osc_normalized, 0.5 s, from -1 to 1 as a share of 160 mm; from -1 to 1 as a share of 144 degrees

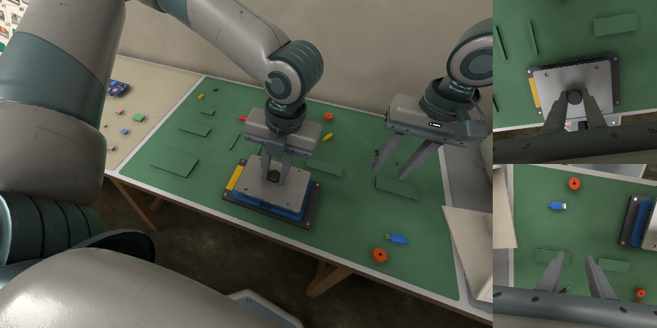R 539 -94 104, 0 0 -100, -12 99 0, 43. L 418 128 74, 0 0 -100, 12 -99 0, 29. Base. Camera 121 36 512, 54 30 -79, 48 -88 0

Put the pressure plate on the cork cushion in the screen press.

[0.000, 0.000, 0.000, 0.000, 0.000, 0.000, 0.33, -0.005, -0.009, -0.063, 0.000, 0.000, 0.000, 0.67, 0.000, 0.000, 0.000]
